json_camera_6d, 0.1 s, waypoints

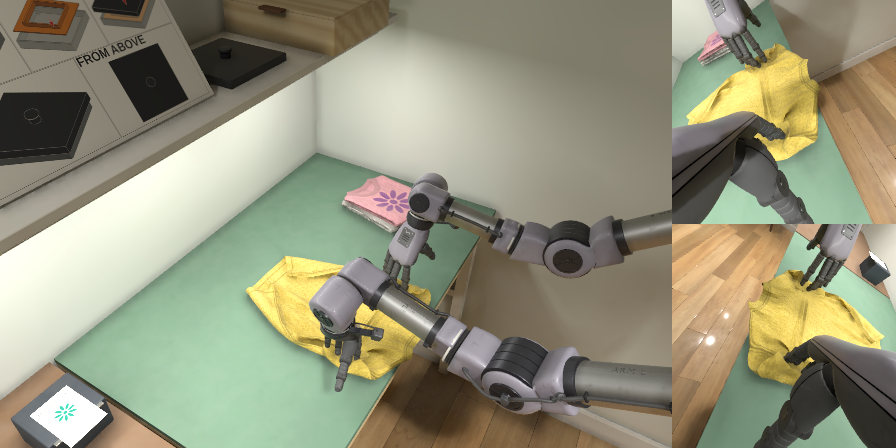R 198 119 1317, 25 61 75, -70 65 -30, 96, tips 15 -13 123, 26 106 124, 5 117 123, -16 106 122, -39 100 104. L 20 296 1086, -10 94 32, -25 28 -93, 96, tips 15 12 122, 26 -106 124, 5 -118 122, -16 -106 122, -39 -99 105. Base. Camera 938, 1 -79 -61
{"right": {"position": [0.198, 0.119, 1.317], "rotation": [0.671, 0.452, -0.588, -0.698, 0.652, -0.295], "gripper": 0.096, "thumb": [0.015, -0.013, 0.123], "index": [0.026, 0.106, 0.124], "middle": [0.005, 0.117, 0.123], "ring": [-0.016, 0.106, 0.122], "little": [-0.039, 0.100, 0.104]}, "left": {"position": [0.020, 0.296, 1.086], "rotation": [0.964, 0.167, -0.208, -0.249, 0.285, -0.926], "gripper": 0.096, "thumb": [0.015, 0.012, 0.122], "index": [0.026, -0.106, 0.124], "middle": [0.005, -0.118, 0.122], "ring": [-0.016, -0.106, 0.122], "little": [-0.039, -0.099, 0.105]}, "base": [0.000, 0.000, 0.000]}

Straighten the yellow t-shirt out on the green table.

{"right": {"position": [0.205, 0.112, 1.328], "rotation": [0.674, 0.454, -0.583, -0.694, 0.659, -0.289], "gripper": 0.096, "thumb": [0.016, -0.013, 0.123], "index": [0.026, 0.105, 0.124], "middle": [0.005, 0.100, 0.126], "ring": [-0.016, 0.105, 0.122], "little": [-0.040, 0.102, 0.103]}, "left": {"position": [0.011, 0.304, 1.076], "rotation": [0.964, 0.166, -0.209, -0.247, 0.266, -0.932], "gripper": 0.096, "thumb": [0.015, 0.013, 0.124], "index": [0.026, -0.105, 0.125], "middle": [0.005, -0.098, 0.126], "ring": [-0.016, -0.107, 0.122], "little": [-0.040, -0.102, 0.103]}, "base": [0.000, 0.000, 0.000]}
